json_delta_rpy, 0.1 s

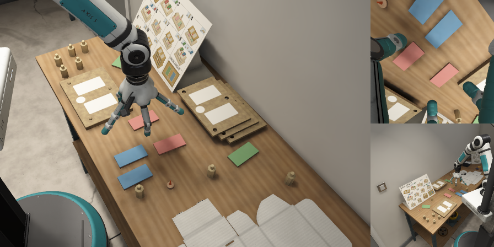R 514 12 179, 0 0 -100, -18 98 0, 105, tips 0 -66 147, 113 -37 129, 34 47 147, -34 47 147, -113 -37 129. Base. Camera 492 -687 984, 14 62 -77, 98 -18 4

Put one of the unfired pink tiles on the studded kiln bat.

{"arm": {"position": {"x": 0.7, "y": 13.8, "z": -9.5}, "rotation": {"roll": -0.1, "pitch": 0.1, "yaw": 1.5}, "grip": 0.55, "thumb": {"thumb_x": 0.0, "thumb_y": 2.4, "thumb_z": 0.0}, "middle": {"middle_x": -2.1, "middle_y": -2.7, "middle_z": 0.0}, "ring": {"ring_x": 2.1, "ring_y": -2.7, "ring_z": 0.0}}}
